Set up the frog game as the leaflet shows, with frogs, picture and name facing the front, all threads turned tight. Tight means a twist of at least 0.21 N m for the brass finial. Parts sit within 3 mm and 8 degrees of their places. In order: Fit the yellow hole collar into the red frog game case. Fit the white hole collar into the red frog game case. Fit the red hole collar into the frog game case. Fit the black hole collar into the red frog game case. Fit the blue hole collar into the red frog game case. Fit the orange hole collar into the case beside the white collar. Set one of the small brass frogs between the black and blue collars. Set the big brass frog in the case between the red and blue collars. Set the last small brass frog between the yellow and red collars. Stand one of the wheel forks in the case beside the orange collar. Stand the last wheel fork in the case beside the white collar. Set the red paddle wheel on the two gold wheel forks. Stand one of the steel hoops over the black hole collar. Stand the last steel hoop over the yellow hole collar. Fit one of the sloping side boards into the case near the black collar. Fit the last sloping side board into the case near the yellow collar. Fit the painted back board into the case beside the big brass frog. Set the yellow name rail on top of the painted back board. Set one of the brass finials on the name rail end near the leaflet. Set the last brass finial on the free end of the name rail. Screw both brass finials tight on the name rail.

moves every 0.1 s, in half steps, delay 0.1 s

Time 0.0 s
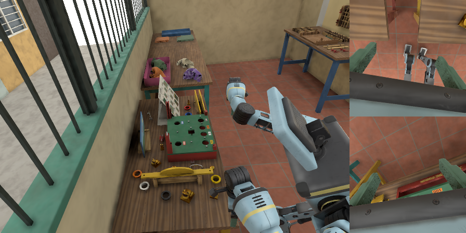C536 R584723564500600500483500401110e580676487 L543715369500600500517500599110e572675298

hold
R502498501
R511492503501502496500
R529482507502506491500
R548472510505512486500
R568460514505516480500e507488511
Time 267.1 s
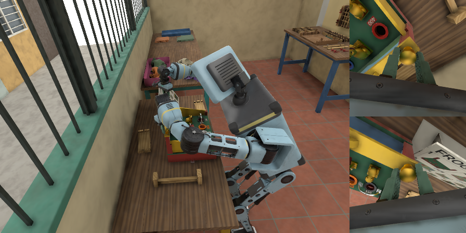C536 R466705588500600500448500585029e536669615 L470704492500600501411500455029e506665424

R504498499501610501500 L503498497499610501500
R504498499500610500500 L503498497499610501500
R504498499500610500500e503490500 L503498497499612501500
R504498499500610500500 L503498497500612503500
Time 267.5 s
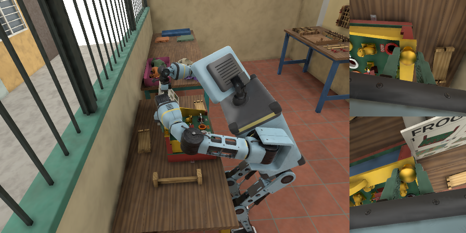C536 R466705588500600500527500596029e536668615 L470704492500600501406500535029e506666425

R503498497500610500500 L502498496500610503500
R503498497500610500500 L502498496500610503500
R503498497500610500500 L501498499500612500500
R503498497500610500500 L501498499500612500500
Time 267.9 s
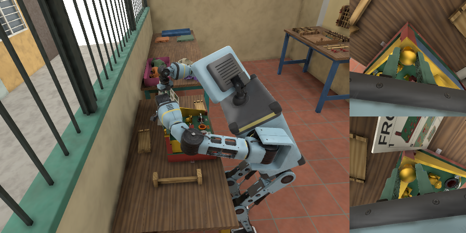C536 R466705588500600501589500545029e536668615 L471705492500600500462500593029e506667425

R503498497499610501500e504494502 L501498499500610500500
R503498497499610501500 L501498499500610500500
R502498496499610501500 L501498499500610500500
R502498496500610503500 L501498499500610500500
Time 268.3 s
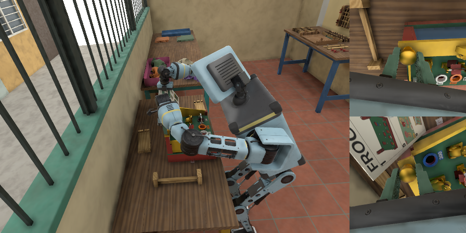C536 R466705588500600500593500464029e536667615 L471705492500600500544500590029e506668425

R502496496500586503500 L501498499500586500500
R500496497499540501500 L501498499500542500500
hold
hold
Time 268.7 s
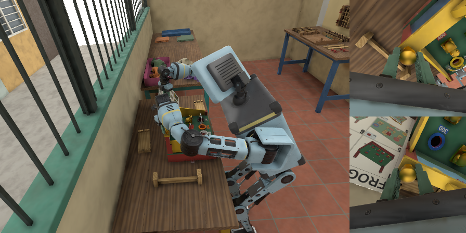C536 R467705588500600500565500424029e536668615 L471705492500600500581500558029e506668425

R500496497500500500510 L503498500500500500510
hold
hold
hold
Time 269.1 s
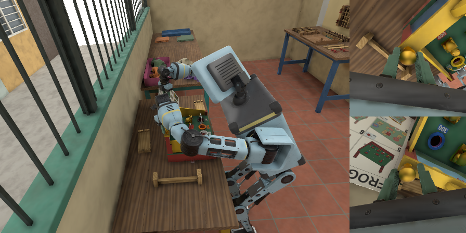C536 R466705588501600501565500424039e536667615 L471705492500600500581500558029e506668425

R501500501
hold
R500502500500492500500 L497500500500492500500
R500500500500454500500e503494500 L499500499500454500500
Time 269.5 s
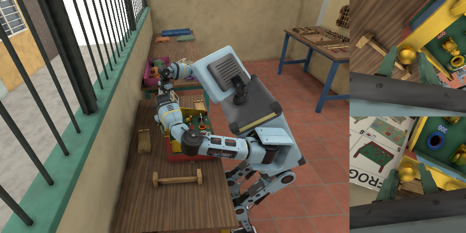C536 R467705588500600500565500424039e536667615 L471704492500600500581500558039e506668425

R500500500500414500500 L500500500500412500500
R500498500500394500500 L500500500500394500500
R500500500500390500500 L500500500500390500500
R500502500500390500500 L500500500500390500500
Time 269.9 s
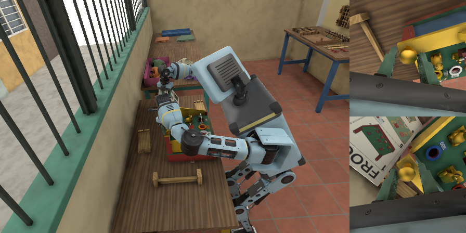C536 R467705588500600500598500479039e536668615 L471704492500600500530500596039e506668425

R500500500500390500500e500498500 L500500500500390500500e502490496
R500500500500390500500 L500500500500390500500
R500500500500392500500 L500500500500390500500
R500500500501392499500 L500500500500390500500
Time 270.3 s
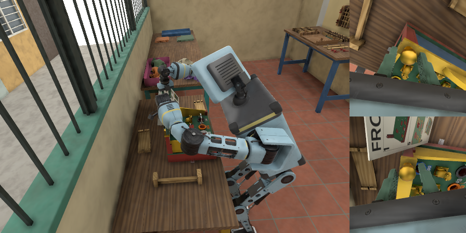C536 R467705588500600500587500549039e536668615 L471704492500600500458500591039e506666425

R500500500500390500500 L500500500501390501500
R500500500500390500500e504498502 L500500500501390501500
R501500501500390500500 L500500500501390499500
R500498500500390500500 L500500500501390499500
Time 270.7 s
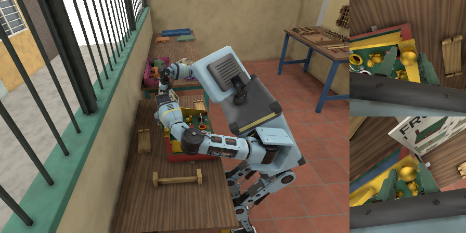C536 R467705588500600500513500599039e536668615 L471704492499600500402499521039e506665424

R500500500500390500500 L500500500500390500500
R500500500500390500500 L500500500500392500500
R500500500501390499500e499498499 L500500500500392500500
R500502500501390499500 L500500500500390500500
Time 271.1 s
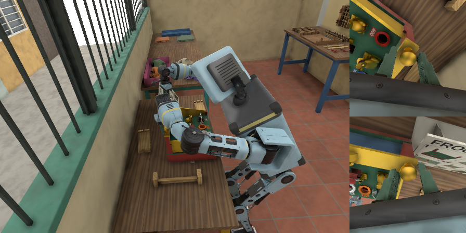C536 R467705588500600500436500576039e536669615 L471704492500600500418500442039e506664424

R499500499500390500500 L500500500500390500500
R500500500500390500500 L500500500501390499500e503488497
R501500501500390500500 L500500500501390499500
R500500500500390500500e500498500 L500498500500390500500
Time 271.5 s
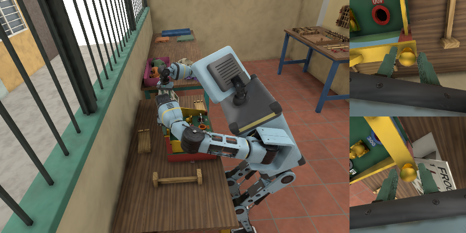C536 R467705588500600500401500514039e536670615 L471704492500600501477501403039e507663424

R500500500501390499500 L500500500500390500500
R500500500501392499500 L500500500500390500500
R500500500499392499500 L500500500500390500500
R500500500499390499500e499496499 L500500500500390500500
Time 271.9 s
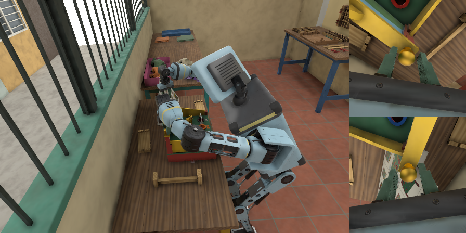C536 R467705588500600501422500437039e536670615 L471704492499600501556501417039e507660424

R500500500500390500500 L500500500501390499500
R500500500500390500500 L500498500501390499500
R500500500500398500500 L500500500500398500500
R500500500500436500500 L500500500500436500500
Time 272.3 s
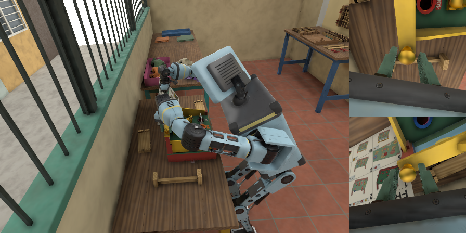C536 R467705588500600500504500400039e536670615 L471704492499600501600501496039e508658424

hold
hold
R500500500500500500461 L500500500500500500461
hold
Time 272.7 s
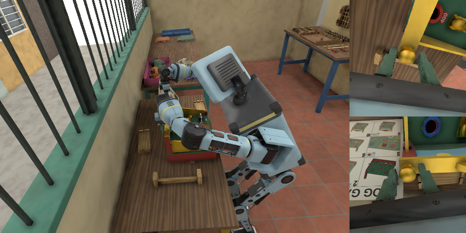C536 R467705588500600500522500402039e536671615 L471704492499600501599501514039e508657424

R500500497500500500500
hold
R500500497500508500500 L503500500499508499500
R500500497500544500500 L503500500499546499500
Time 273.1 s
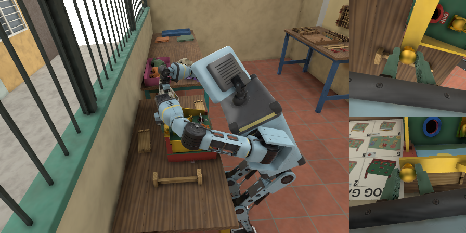C536 R467705588500600500522500402029e536671615 L470704492499600500599501514029e508657424

R500500497500582500500 L503500500500586500500
R500500497500598500500e503494500 L503500500501604499500
R500500497500602500500 L503500500500608500500
R500500500500604500500 L503500500500610500500
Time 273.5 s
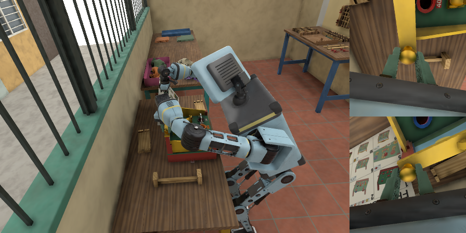C536 R467705588500600500473500404029e536670615 L470704492499600500593501464029e507659424

R500500500500604500500 L503500500500610500500
R500500500500604500500 L504500499500608500500
R500500500501604501500e503492500 L504500499500608500500
R500500500501604501500 L504500499499610501500
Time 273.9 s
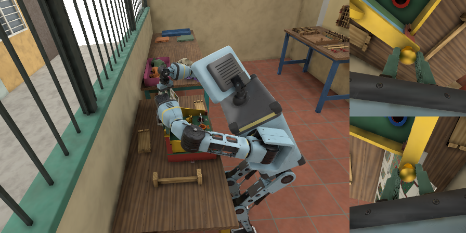C536 R466705588500600500408500460029e536670615 L470704492499600501529501404029e507662424

R501500501500604500500 L504500499499610501500
R503500500499602501500 L504500499499608499500
R503500500501604501500 L506500497499608499500
R503500500501604501500e504496502 L506500497497608500500
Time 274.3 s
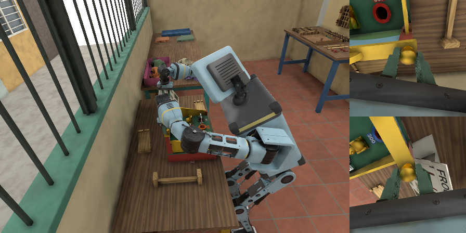C536 R466705588500600500407500536029e535670615 L470704492499600501451501413029e506664424

R503500500501602501500 L504500496497610500500
R503500500501602501500 L504500496499610501500
R503500500501604501500 L504500496499608501500
R504500499501604501500e504494502 L504500496499608501500
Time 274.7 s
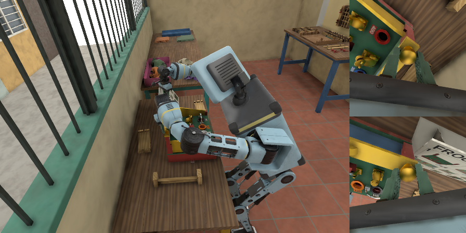C536 R466705588500600500458500591029e536669615 L470704492500600502403500475029e506665424

R504500499500604500500 L503500497499610501500
R501498499499606501500 L503500500497612500500
R501498499500606500500 L503500500499612499500
R501498499500606500500 L504500502499610499500
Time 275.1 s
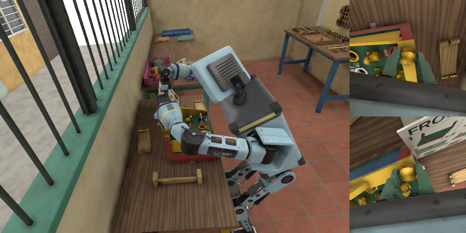C536 R466705588500600500533500594030e536669615 L470704492499600500415499552030e506666424

R501500499500606500500e503494500 L504500499500610500500
R501500499499606501500 L504500499500612500500
R501498499500606500500 L503500497499610499500
R501498501500606500500 L504500499499610499500
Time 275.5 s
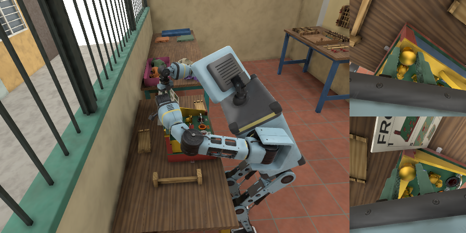C536 R466705588500600500590501544029e536668615 L470704492499600501479499598030e506667424

R501498501500606500500 L503500497499610499500
R503498500500606500500e503492500 L501500499499610501500
R503500500500600500500 L501500499499602501500
R503500500500564500500 L501500499499564501500
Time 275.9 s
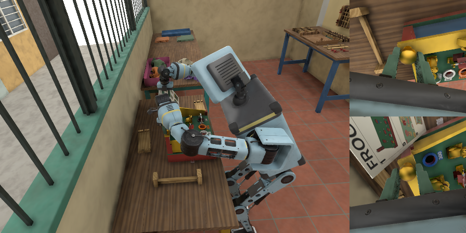C536 R466705588500600500595500469030e536667615 L471704492500600501555499583030e506668424

L501500499500524500500
R504500502
hold
R504500502501508499500
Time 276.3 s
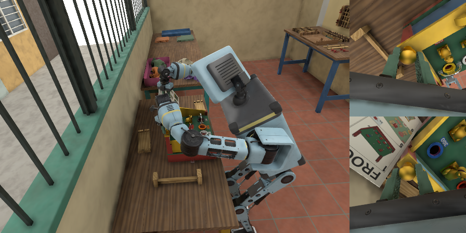C536 R466705588499600500588501452029e536667615 L471704492500600501570500572029e505668424

R504500502501532499500
R504500502499552499500
R503500500499540499500
hold
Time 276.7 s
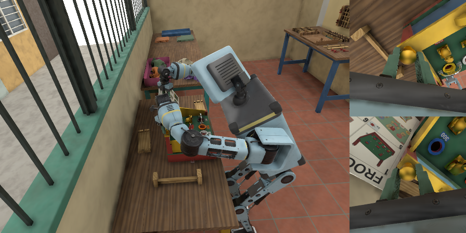C536 R466705588499600500577501436029e536667615 L471704492500600501570500572029e505668424

hold
R503500500500502500510 L500500500500502500510
L500500500500502500509
hold
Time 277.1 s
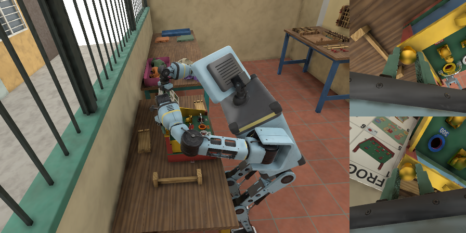C536 R467705588500600500572500430039e537667615 L471704492499600501570500571038e505668425

hold
R500500500500492500500 L500500500
R500500500501456499500
R500500500501416499500
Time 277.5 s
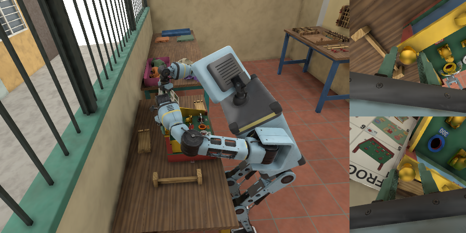C536 R467705588500600500573500432039e537667615 L471704492500600501570500571038e505668425

R499500499500398500500e499496499
R500500500500402500500
R500498500500438500500
R500500500500478500500
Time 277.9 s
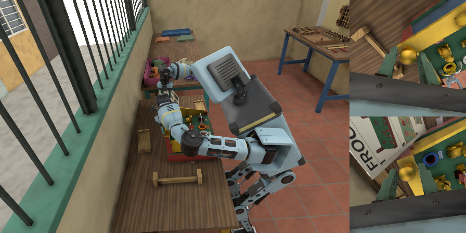C536 R467705588500600500600500499039e536667615 L471704492500600501570500571038e505668424

R500500500500496500500
R500500500500500500461
hold
hold
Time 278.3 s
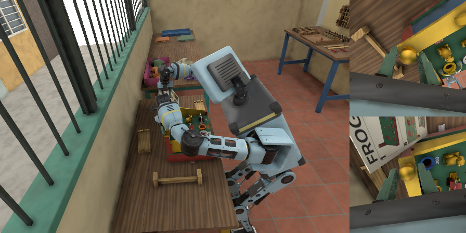C536 R466705588500600500600500503029e536667615 L471704492500600501570500571038e505668424

hold
R503500500500504500500
R503500500500528500500
R503500500500548500500
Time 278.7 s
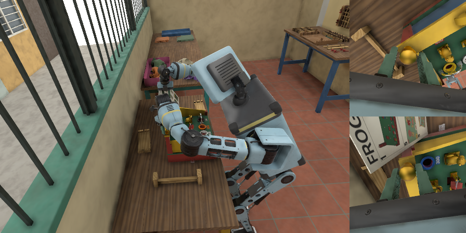C536 R466705588499600500600501496029e536667615 L471704492500600501570500571038e505668424

R501500501499538499500
R503500503500518497500
hold
hold
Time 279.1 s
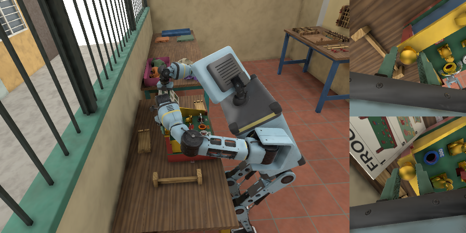C536 R466705588500600500598500480029e536667615 L471704492500600501570500571038e505668424

hold
hold
L501500501
L500500503
hold
L501500501
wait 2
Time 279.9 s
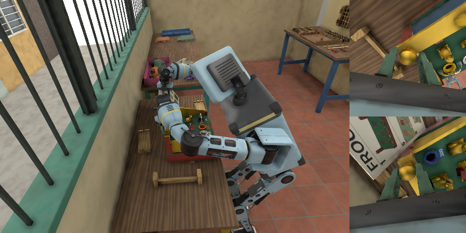C536 R466705588500600500598500480029e536667615 L471705492500600501570500571038e505668425

R503500503500502500511
hold
hold
hold
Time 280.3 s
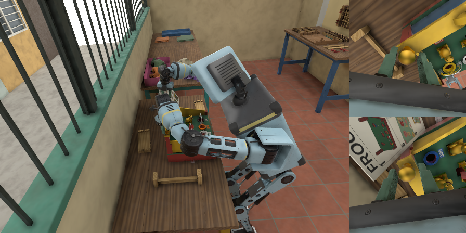C536 R467705588500600500598500479040e537668615 L471704492499600501570500571038e505668425

R499486499 L500486500
R500460500e496496496 L500460500e508460506
R519444496e504478499 L508444485e510444490
R548446493e525476512 L521444458e511456454
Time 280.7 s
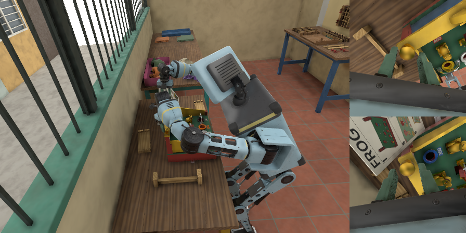C536 R467699588500600500598500479040e536667614 L471699492499600501570500571038e506665425

R574454485 L535456432e511460427
R590470482 L541468418e516470409
R594478483501500499530 L541476415499500499532e518482409
R588482486 L541482421
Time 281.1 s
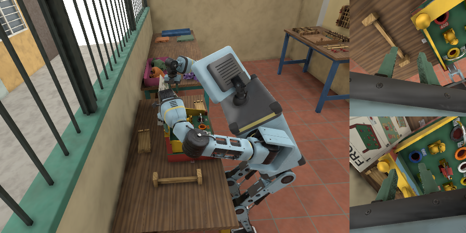C536 R486690584499600501598501479045e547665620 L479690474499600500570500571038e510655406

R574484488499500499500 L535484432
R556490489 L526488448
R534494493 L515494469
L506498489
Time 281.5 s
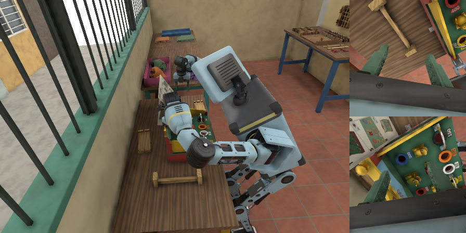C536 R498688582499600500598501479070e553666623 L485687463499600500570500571070e513655396

R501500501
hold
hold
hold
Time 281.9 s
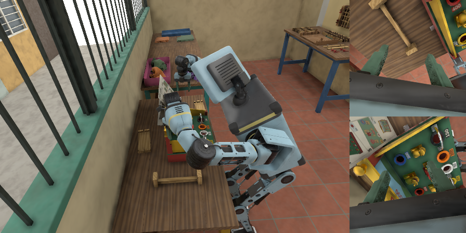C536 R499688582500600500598500479070e553667624 L485687463500600500570500571070e513655394

hold
hold
hold
hold
